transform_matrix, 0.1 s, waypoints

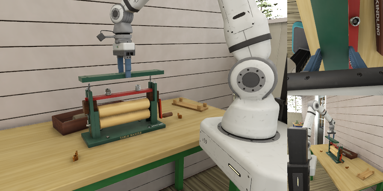R 398 -307 284, 0 0 -100, 35 -94 0, 57. Base. Camera 449 494 390, -15 -96 -24, -99 16 -2
matrix: 0.936 0.351 0.000 0.398 0.351 -0.936 -0.003 -0.307 -0.001 0.003 -1.000 0.284; gripper: 0.057
base: 0.000 0.000 0.000

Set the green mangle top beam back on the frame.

matrix: 0.937 0.350 0.004 0.402 0.350 -0.937 -0.009 -0.350 0.000 0.010 -1.000 0.294; gripper: 0.047
